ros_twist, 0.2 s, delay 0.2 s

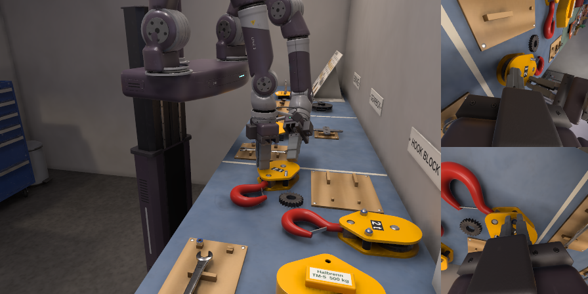R 316 -122 952, 1 -1 -100, -70 72 -2, 12. L 372 -37 952, 15 -76 -63, -19 -65 73, 0. Base. Camera 636 -892 1301, -48 81 -34, 86 50 -2

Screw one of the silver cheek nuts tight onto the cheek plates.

right_twist: {linear: {x: 0.000, y: 0.000, z: 0.000}, angular: {x: 0.01, y: -0.01, z: -0.02}}
right_gripper: {position: 0.022}
left_twist: {linear: {x: 0.000, y: 0.000, z: 0.000}, angular: {x: 0.00, y: 0.00, z: 0.00}}
left_gripper: {position: 0.000}
cmd_vel: {linear: {x: 0.000, y: 0.000}, angular: {z: 0.00}}
